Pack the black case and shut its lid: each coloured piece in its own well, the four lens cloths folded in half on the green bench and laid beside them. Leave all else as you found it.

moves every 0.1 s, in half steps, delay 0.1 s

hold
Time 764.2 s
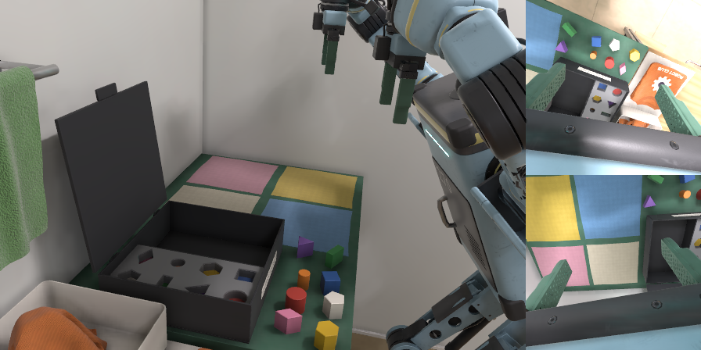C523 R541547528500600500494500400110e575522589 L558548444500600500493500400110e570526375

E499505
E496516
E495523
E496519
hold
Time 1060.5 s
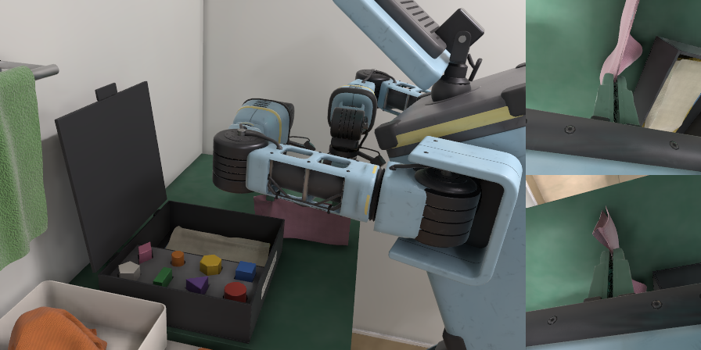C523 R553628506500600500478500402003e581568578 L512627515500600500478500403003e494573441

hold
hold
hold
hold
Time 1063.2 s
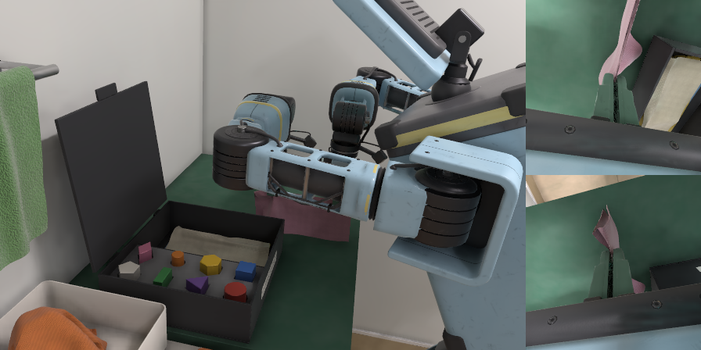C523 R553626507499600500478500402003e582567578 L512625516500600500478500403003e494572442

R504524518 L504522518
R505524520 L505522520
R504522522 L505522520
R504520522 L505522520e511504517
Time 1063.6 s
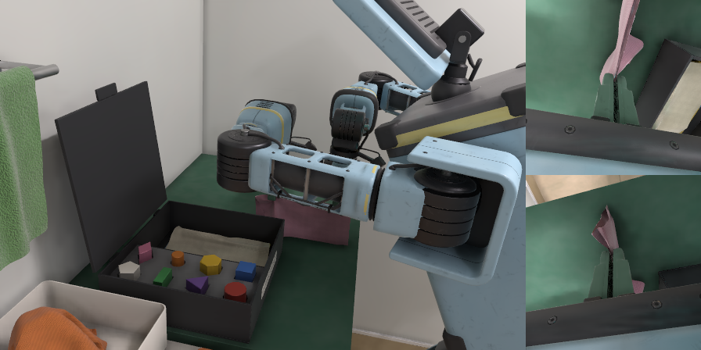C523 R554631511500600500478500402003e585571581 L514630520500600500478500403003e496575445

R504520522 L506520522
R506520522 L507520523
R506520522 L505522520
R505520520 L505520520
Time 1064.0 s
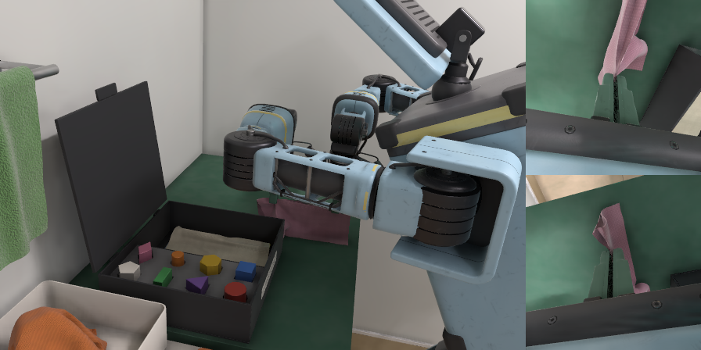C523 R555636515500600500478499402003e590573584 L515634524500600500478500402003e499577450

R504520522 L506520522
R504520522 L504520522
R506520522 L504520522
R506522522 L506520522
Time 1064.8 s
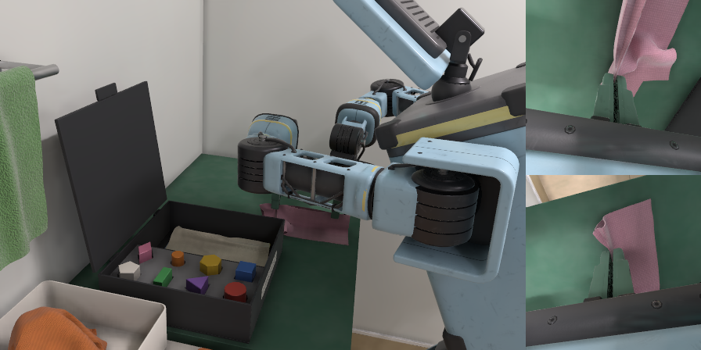C523 R558644525500600499478499402003e598577589 L517643534500600500478500402003e505582458

R504518522 L506520522
R505518524 L507518523
R506518526 L505516524
R506516526 L505516524
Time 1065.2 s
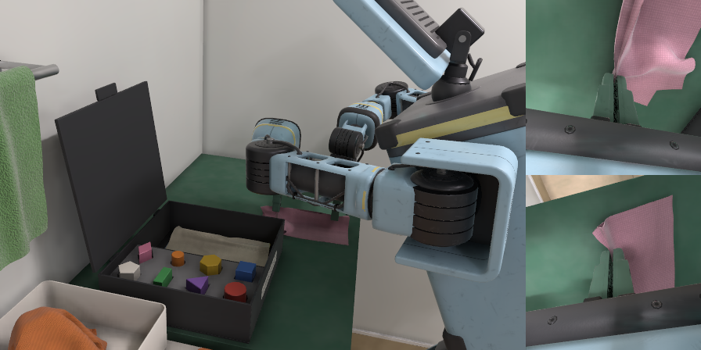C523 R559648529500600499478499402003e603579591 L518647538500600500478500402003e510584463

R505514524 L507514523
R504514522 L507512523
R505512520 L505512520
R505510515 L503510516
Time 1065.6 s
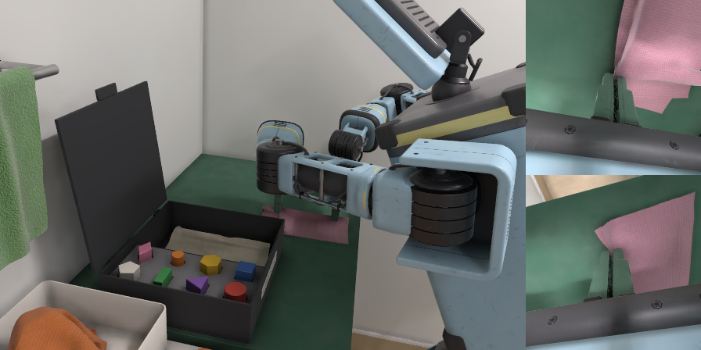C523 R560652535500600499478499402003e608580593 L519650543500600500478500402003e515586468

R503506512 L502506513
R501504506
hold
hold
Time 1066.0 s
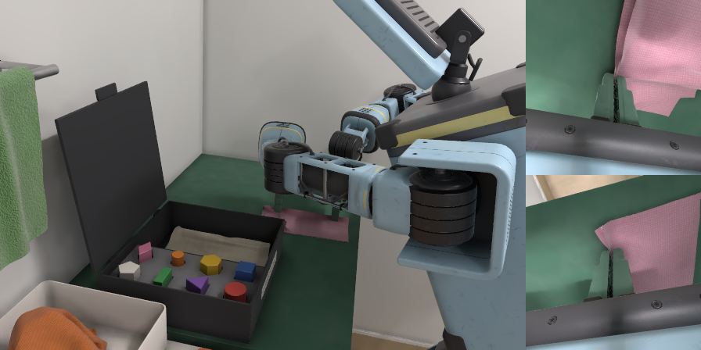C523 R560653537500600499478499402003e609580593 L519651546500600500478500402003e517587469

hold
hold
R502498504502502499516 L500502504500500500515
R501498506502502499523 L499502507500500500523
R502498508502500499500 L502500508
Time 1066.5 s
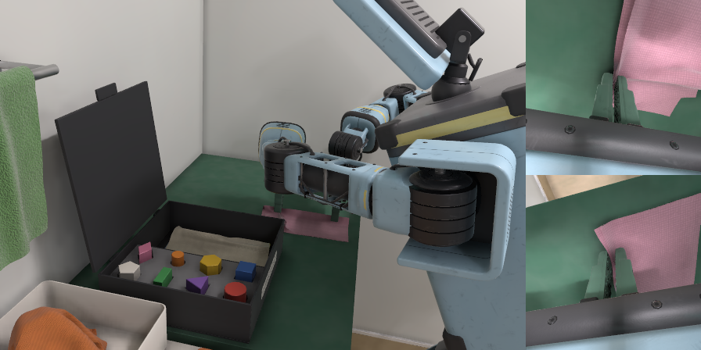C523 R560653537500600500477500403022e609580593 L519652546500600500478500402019e518587470

R502496508500500500512 L502496508502500499515
R502492504500500500500 L500492504
R500488500 L498488501500500500500
R500486500 L500486500
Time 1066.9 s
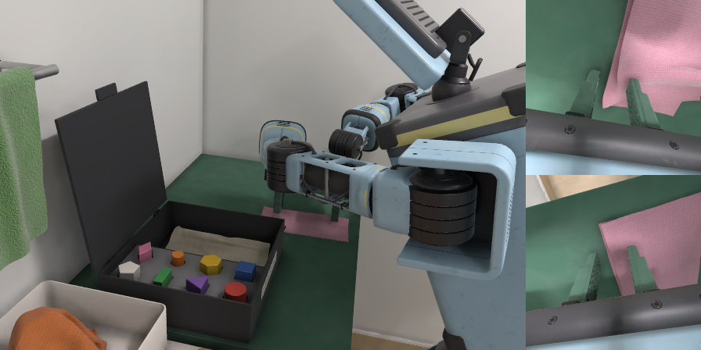C523 R561651538500600500477500403034e610579594 L519650547500600501478501403034e518586470

R500484500 L500484500
R500484500 L500484500e497484504
R500486500500500500503 L500486500500500500503
R500490500 L500490500
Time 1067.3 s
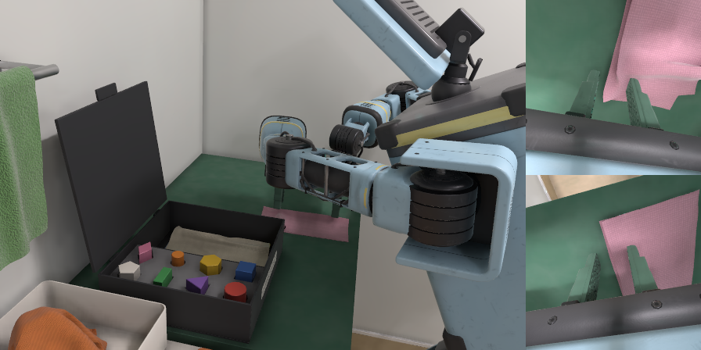C523 R561648538500600500477500403037e611578594 L520647547500600501478501403034e518584471

hold
hold
L500500500500500500503
L500500500500500500503
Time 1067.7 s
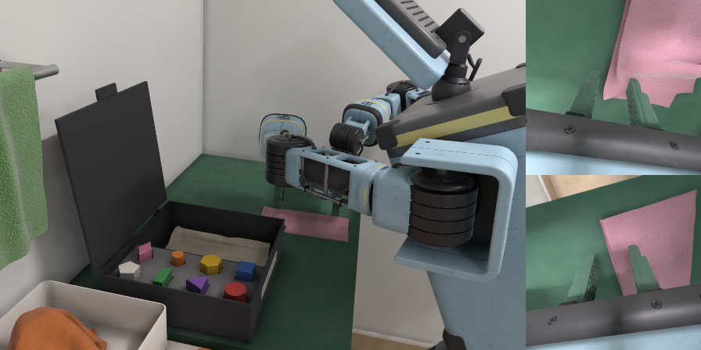C523 R561647538500600500477500403037e611577594 L519646547500600501478501403037e518583470

hold
hold
L499498494500500500463
L497496486
L493492477
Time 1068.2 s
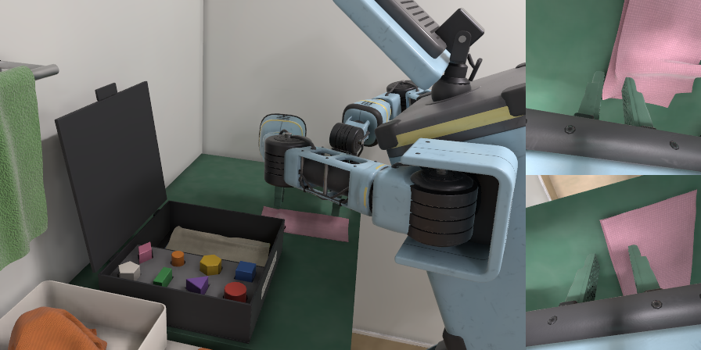C523 R561647538500600500477500403037e611577594 L519646546500600501478501403009e516583469

L492490470
L490490467
L491492464497500499500
L490496462
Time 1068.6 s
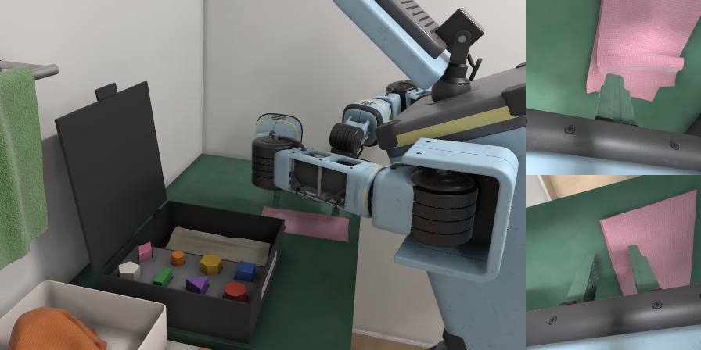C523 R561647538500600500477500403037e611577594 L518644539500600500478500403000e509582463

L490498462
L490502462
L490502462
L492504461e474496466
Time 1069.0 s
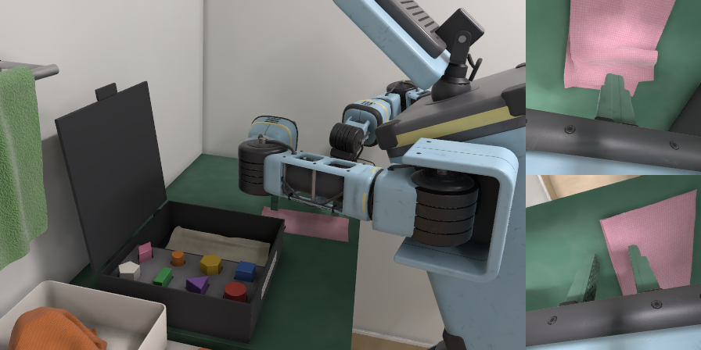C523 R561647538500600500477500403037e611577594 L516644531500600500478500403000e503582455

L492504461e475492468
L491504464
L491506464
L493514468
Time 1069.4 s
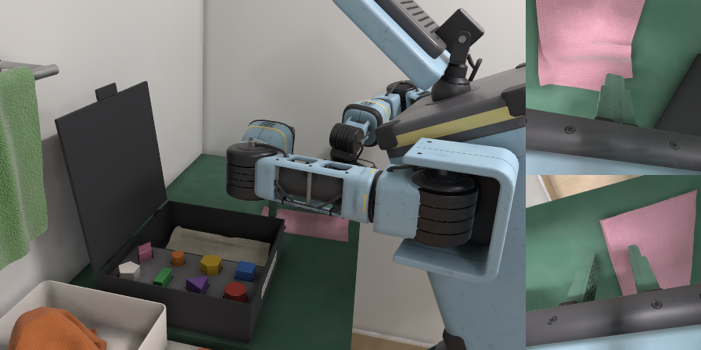C523 R561647538500600500477500403037e611577594 L514645523500600500478500403000e498582448

L495524471
L497528479
L498526487
L500522496
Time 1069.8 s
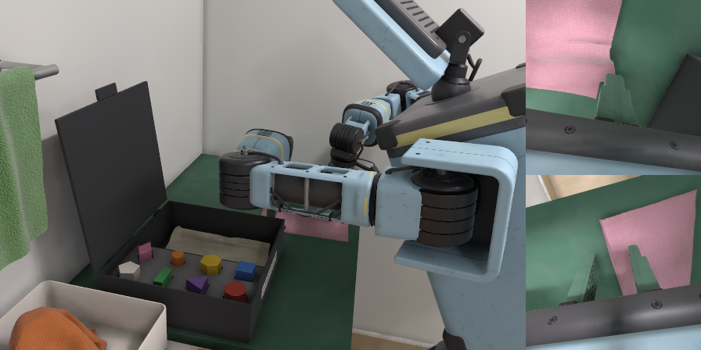C523 R561647538500600500477500403037e611577594 L513650518500600500478500403000e496585444

L500516500
L500510500
hold
hold
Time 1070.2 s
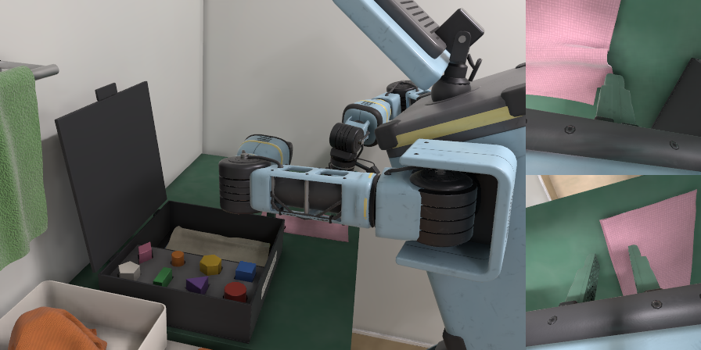C523 R561647538500600500477500403037e611577594 L513652518500600500478500403000e496586444

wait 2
L501502502
L502502504
L501504502
L500504500
L500504500
